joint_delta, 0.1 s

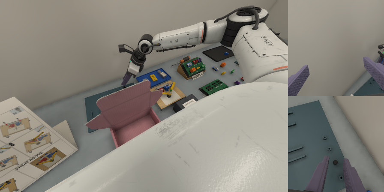R joints 96 47 -110 98 -85 45 -6, 551 -145 85, 29 40 -87, 81 -59 0, 32. L joints 35 75 28 121 -72 77 -1, 407 295 513, 77 -58 -28, -63 -77 -13, 128. Torso joints 387. Base. Head -30 54. Camera 133 -37 506, 50 -30 -81, -51 -86 0

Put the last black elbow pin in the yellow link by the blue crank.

R496497501495501498495500 L499499501501499501500500 B500500500
